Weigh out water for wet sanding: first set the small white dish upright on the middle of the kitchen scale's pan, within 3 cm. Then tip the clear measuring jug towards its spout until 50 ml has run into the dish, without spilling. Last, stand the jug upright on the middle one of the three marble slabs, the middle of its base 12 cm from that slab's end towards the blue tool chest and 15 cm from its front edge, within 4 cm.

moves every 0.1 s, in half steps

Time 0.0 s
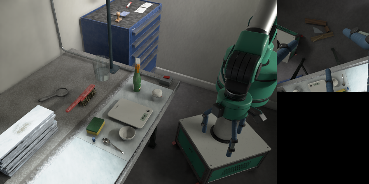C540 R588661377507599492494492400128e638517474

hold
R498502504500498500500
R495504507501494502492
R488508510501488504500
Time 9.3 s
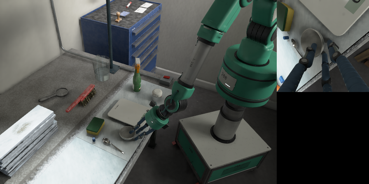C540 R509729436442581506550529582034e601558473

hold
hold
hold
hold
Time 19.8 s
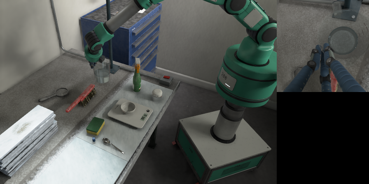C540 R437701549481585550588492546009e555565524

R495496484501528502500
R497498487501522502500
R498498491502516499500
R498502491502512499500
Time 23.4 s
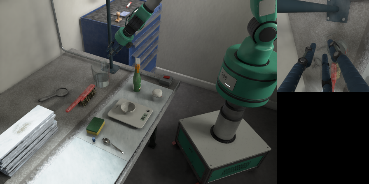C540 R465687567443581517579548537038e591532547

R522502521489496506500
R518500516492496506500
R512500511494498505500
R507502505
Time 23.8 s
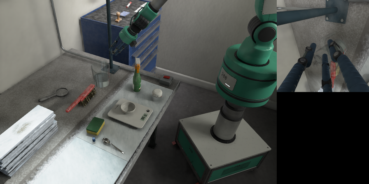C540 R468688570440579511577553536038e599536550

hold
hold
hold
R497510500
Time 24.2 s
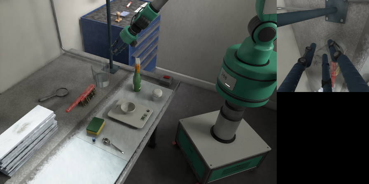C540 R469688571439579510576554536038e600536550

R496522501
R490538503
R485548504503502500500
R481558505
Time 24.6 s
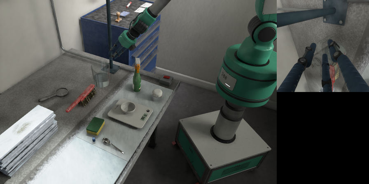C540 R466697571440579512577553536038e597543551

R475560505
R472552507
R469548507
R468542505
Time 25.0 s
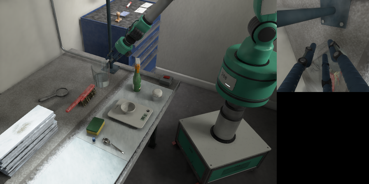C540 R461708573440579512577553536038e591554551

R468542505
R468540505
R469536507
R475528505
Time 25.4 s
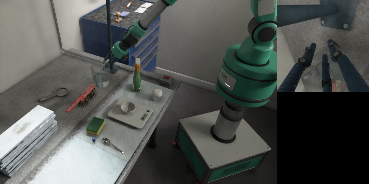C540 R454716574440579512577553536038e585563552

R484520503
R493508501
hold
R500500500
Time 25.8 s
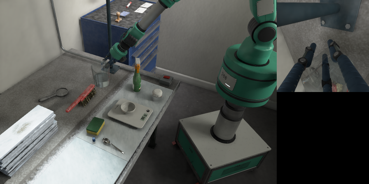C540 R453718574440579512577553536038e583566553

hold
R498500501500500500462
hold
hold
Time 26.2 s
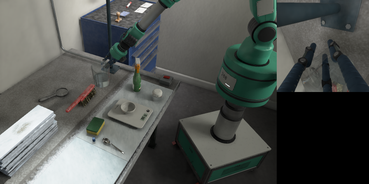C540 R452718574440579512577553536038e583566553

hold
hold
hold
hold
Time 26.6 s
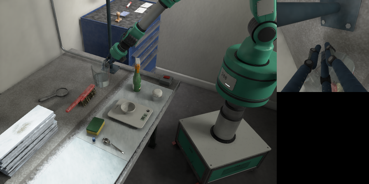C540 R452718574439579511577554535016e583566553

hold
R503498500
R503492500
R503482500
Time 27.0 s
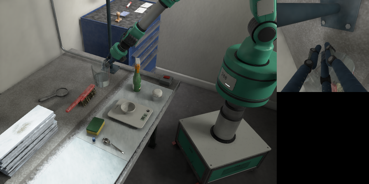C540 R453718574440579512577553536016e583566553

R500470500500500500500
R499456498
R499450498
R500452500
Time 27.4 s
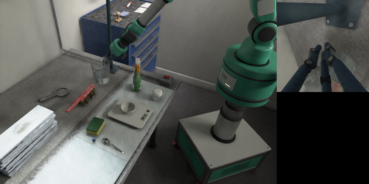C540 R453710574440579513577553536016e583559552

R500462500
R499472498
hold
hold
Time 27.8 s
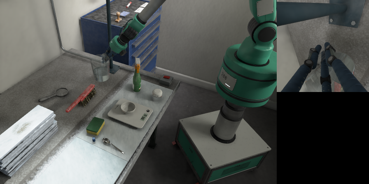C540 R452706574440579513577553536016e583553552

R502496499496500501500
hold
hold
R503494497496496501500
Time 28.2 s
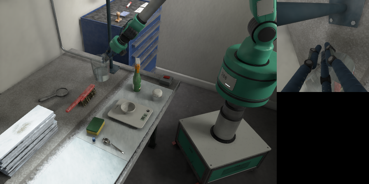C540 R453706574440579513577553536016e583553552

R508490494496492501500
R513482487496486501500
R515478480496480501500
R520474471496474501500
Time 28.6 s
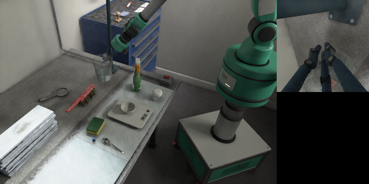C540 R455703572439579507573553543016e586552553

R524470463496468501500
R525468451496464501500
R522470445496462501500
R519472438498460501500
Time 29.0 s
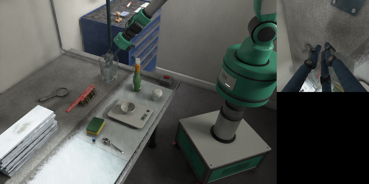C540 R460697561439578489558553562016e592548554

R518472434498460501500
R517472429496460501500
R516474428496460501500
R513476425497460500500
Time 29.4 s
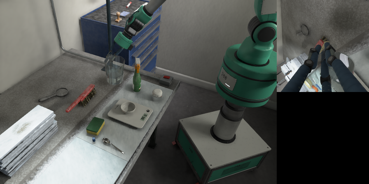C540 R463692546444578473537553576016e594545552

R511476419497460500500
R510476417497460500500
R510478417497460500500
R509478413497460500500
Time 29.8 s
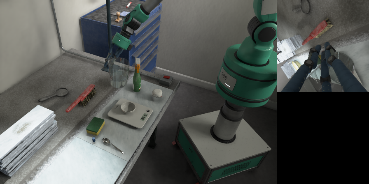C540 R464688529453578459513553584016e593544549

R506480410497460503500
R505480408497460503500
R508482406497460500500
R508482408498460501500
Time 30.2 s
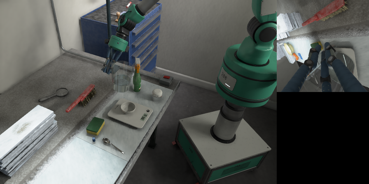C540 R465685513463578448491552585016e589545545

R507482411497460503500
R508486416497462505500
R507486420495462507500
R508490424495462509500
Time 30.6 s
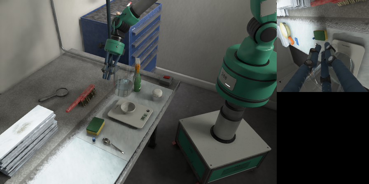C540 R466683495476576440465551579016e585547539

R507492427495462509500
R508494431493464511500
R510494433495464512500
R510496440493464514500
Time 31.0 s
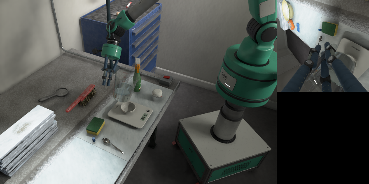C540 R468682480485573433441548565016e581552534

R512496441493464514500
R511498444493466514500
R511500447493466516500
R512500451491468518500
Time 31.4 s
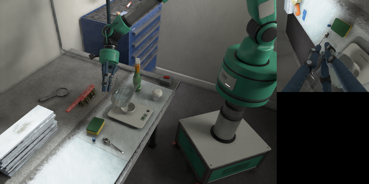C540 R470682467495568427418540542016e578557531

R512502454490468516500
R513502456490468516500
R510504458491468518500
R512506461490468519500
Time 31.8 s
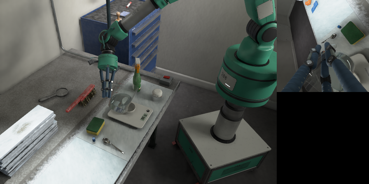C540 R472683457503563422406529519016e574563527

R512504461490470519500
R514506463490470519500
R515506465491470520500
R513508469490472519500
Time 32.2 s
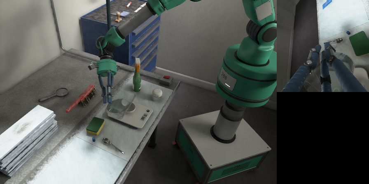C540 R475686449511558419401514496016e571570524

R511506473488474517500
R509506477491478515500
R509504482495484512500
R507502489496488508500
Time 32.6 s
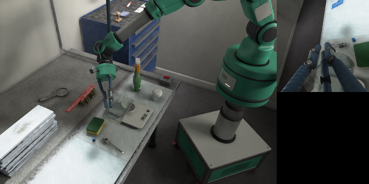C540 R477687445517554418402502481016e569576522

R505500493497492505500
Re521534501
R503496500502500499500
R501496502503500497500
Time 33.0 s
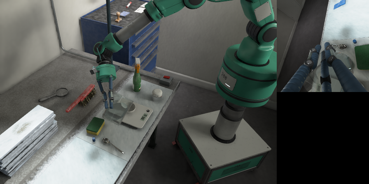C540 R477688444518554418402500479016e569578522

Re517520499
R498496501504500499500
hold
hold
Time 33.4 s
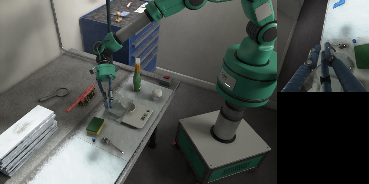C540 R477687444518555418402501478016e570579522

hold
R501498502
hold
hold
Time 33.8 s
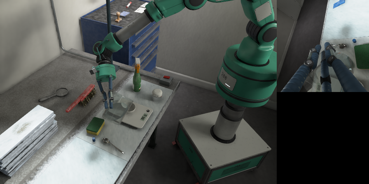C540 R477688444518555418402501479016e570579522

hold
hold
hold
hold
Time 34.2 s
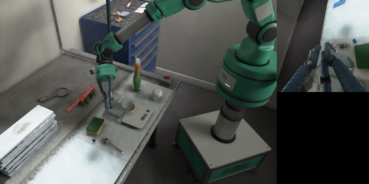C540 R477688444518555418402501479016e570579522

hold
hold
R503496503498500501500
R504494505495500504500
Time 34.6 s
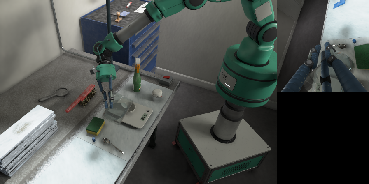C540 R477688444518554418402499478016e570579522

R505492506493500504500
R505492509493500504500
R505494509491500505500
R505492509492500506500
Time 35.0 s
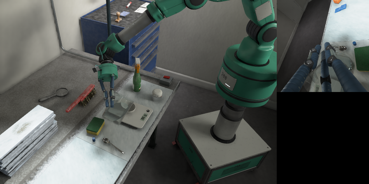C540 R478687446515549414402494479016e571579524

R505494506494500505500
R505496506495498504500
R505496506496500501500
Re511518507
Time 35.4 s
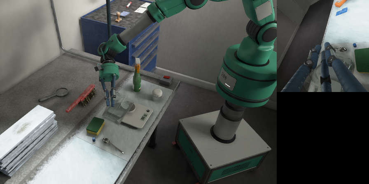C540 R479686447514546412403490479016e572579525

R503496503500500500500
hold
hold
Re503508500
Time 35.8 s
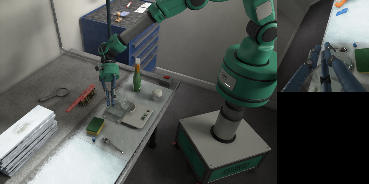C540 R479686447514545412403490479016e573580525

hold
hold
hold
hold
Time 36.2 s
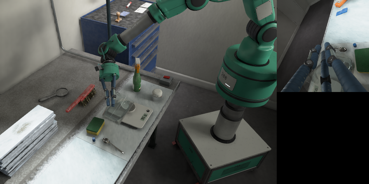C540 R479686447514545412403490479016e573581526

hold
hold
hold
hold
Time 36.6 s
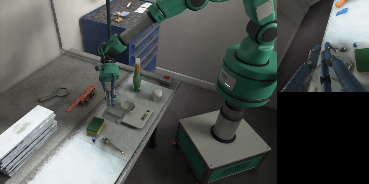C540 R479686447514545412403490479016e573581526

hold
hold
hold
R501496502500500500500
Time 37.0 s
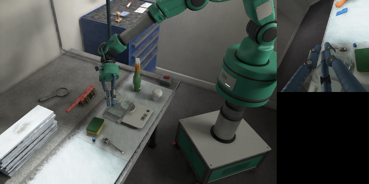C540 R479686447514545412403490479016e573581526

hold
R501496502500500500500
R500496503498500501500
hold
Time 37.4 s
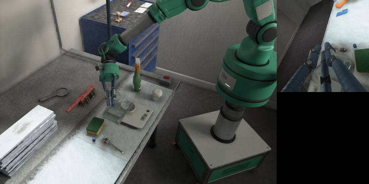C540 R479686447514544411403488479016e574581526

hold
R501496502
hold
hold
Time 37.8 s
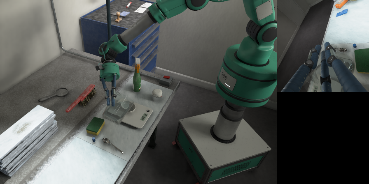C540 R479686448514544411403488479016e574581526

hold
hold
hold
hold
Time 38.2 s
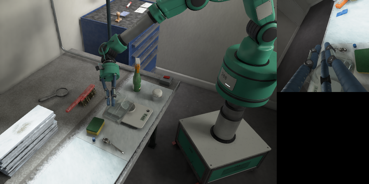C540 R479686447514544411403488479016e574581526

hold
hold
hold
hold
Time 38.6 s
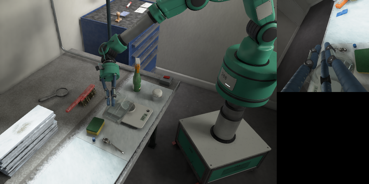C540 R479686447514544411403488479016e574581526

hold
R501498502500500500500
hold
hold
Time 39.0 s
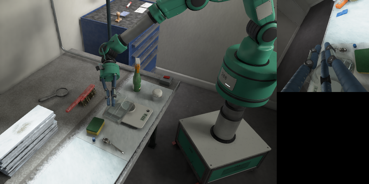C540 R479686448514544411403488479016e574581526

hold
R500496500500500500500
hold
hold
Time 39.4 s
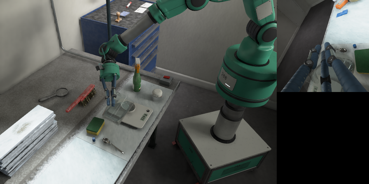C540 R479686447513544411403488479016e574581526

hold
hold
hold
hold
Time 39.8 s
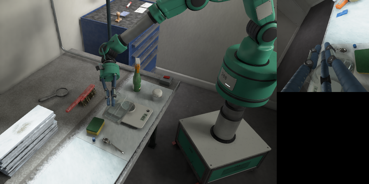C540 R479686447513544411403488479016e574581526

hold
hold
hold
hold
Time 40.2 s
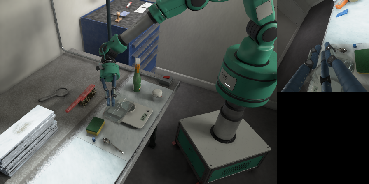C540 R479686447513544411403488479016e574581526

hold
hold
hold
hold
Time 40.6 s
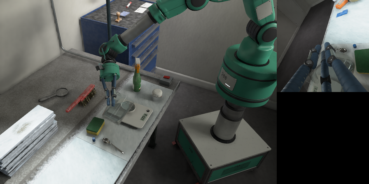C540 R479686447513544411403488479016e574581526

hold
hold
hold
hold
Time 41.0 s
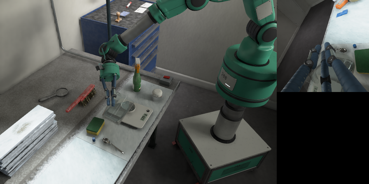C540 R479686447513544411403488479016e574581526

hold
hold
hold
hold
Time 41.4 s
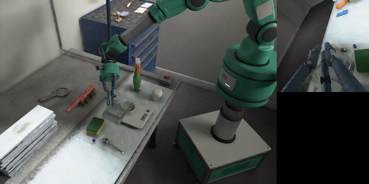C540 R479686447513544411403488479016e574581526

hold
hold
hold
hold
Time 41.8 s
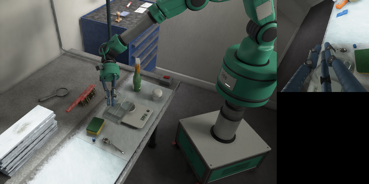C540 R479686447513544411403488479016e574581526

hold
hold
hold
hold
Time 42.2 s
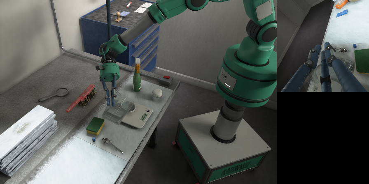C540 R479686447513544411403488479016e574581526

hold
hold
hold
hold
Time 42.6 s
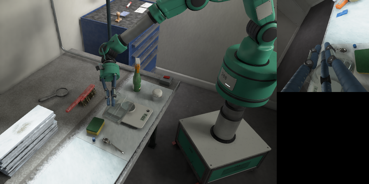C540 R479686447513544411403488479016e574581526

hold
hold
hold
hold
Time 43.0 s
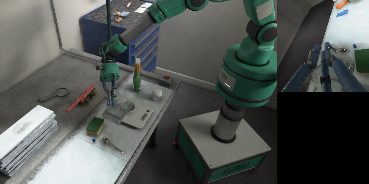C540 R479686447513544411403488479016e574581526

hold
R499498498505500496500
R496498495509500495500
R494500489512500493500
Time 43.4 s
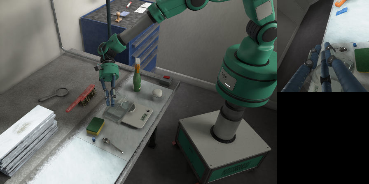C540 R479686447515547413403491479016e573581525

R494502489514500491500
R492502491512500493500
R495500494511500494500
R497500497
